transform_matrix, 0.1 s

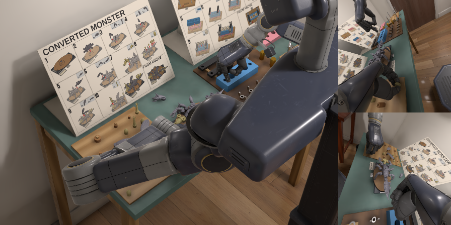R 427 -228 115, -1 0 -100, 50 86 0, 0, tips 21 44 80, 18 47 124, 6 43 74, -10 40 66, -22 39 59. L 343 41 28, -1 1 -100, -40 92 2, 6, tips 15 -35 124, 24 -57 125, 6 -55 126, -10 -41 59, -21 -41 54. Base. Camera -402 787 1345, 50 -46 -73, -66 -75 1
right matrix: -0.865 0.502 -0.006 0.427 0.502 0.865 0.001 -0.228 0.006 -0.002 -1.000 0.115; gripper: 0.000; thumb: 0.021 0.044 0.080; index: 0.018 0.047 0.124; middle: 0.006 0.043 0.074; ring: -0.010 0.040 0.066; little: -0.022 0.039 0.059
left matrix: -0.915 -0.403 -0.014 0.343 -0.403 0.915 0.011 0.041 0.009 0.016 -1.000 0.028; gripper: 0.006; thumb: 0.015 -0.035 0.124; index: 0.024 -0.057 0.125; middle: 0.006 -0.055 0.126; ring: -0.010 -0.041 0.059; little: -0.021 -0.041 0.054
base: 0.000 0.000 0.000

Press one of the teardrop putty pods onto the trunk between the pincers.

right thumb: 0.021 0.044 0.081; index: 0.018 0.047 0.125; little: -0.022 0.039 0.060
left matrix: -0.916 -0.401 -0.013 0.343 -0.402 0.916 0.012 0.041 0.007 0.016 -1.000 0.028; gripper: 0.000; thumb: 0.015 -0.040 0.123; index: 0.023 -0.054 0.124; middle: 0.006 -0.053 0.125
